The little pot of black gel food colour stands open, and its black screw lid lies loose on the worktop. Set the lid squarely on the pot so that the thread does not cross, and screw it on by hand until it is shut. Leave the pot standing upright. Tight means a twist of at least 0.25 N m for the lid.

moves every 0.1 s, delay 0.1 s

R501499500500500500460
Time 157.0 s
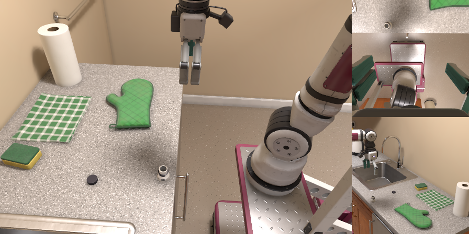C543 R510589389500600500505500600120e596532367

R496501498500498500460
R489505496500495500460
R480511492500491500462
R473515489500487501500
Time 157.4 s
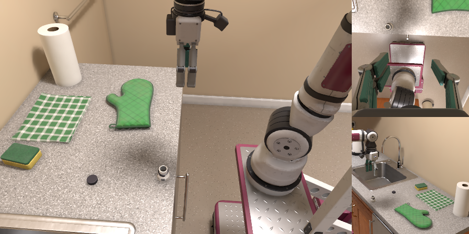C543 R507591387500600500500500600070e594532368

R467519487500484501500
R463522485500482500500
R462524485500481500500
R461524484499481501500
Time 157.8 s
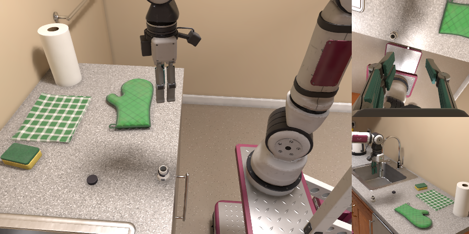C543 R492600381501600500475500597058e581531373

R462524485499482501500
R462525485500481501500
R462526485500481501500
R462526485500481501500
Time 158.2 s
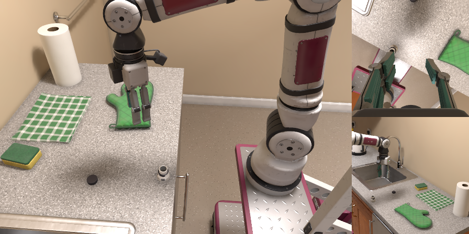C543 R475612374501600500449500586058e563533377

R463527486500481501500
R464529486500481501500
R465530486500481501500
R465531487500481501500
